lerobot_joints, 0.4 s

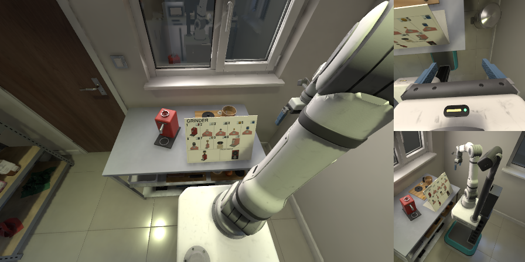R joints 44 9 111 0 60 -44, 375 -303 1159, 0 0 -100, 0 -100 0, 110. Torso joints 576. Base. Camera -5 145 1600, 62 -3 -78, -5 -100 0
{"j1.pos": 43.7, "j2.pos": 9.1, "j3.pos": 111.1, "j4.pos": 0.1, "j5.pos": 59.8, "j6.pos": -43.7, "grip.pos": 100, "t1.pos": 575.5, "forward.pos": 0.0, "left.pos": 0.0, "turn_left.pos": 0.0}

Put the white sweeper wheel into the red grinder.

{"j1.pos": 43.6, "j2.pos": 9.1, "j3.pos": 111.1, "j4.pos": 0.1, "j5.pos": 59.8, "j6.pos": -43.6, "grip.pos": 100, "t1.pos": 575.5, "forward.pos": 22.6, "left.pos": 0.4, "turn_left.pos": -0.1}
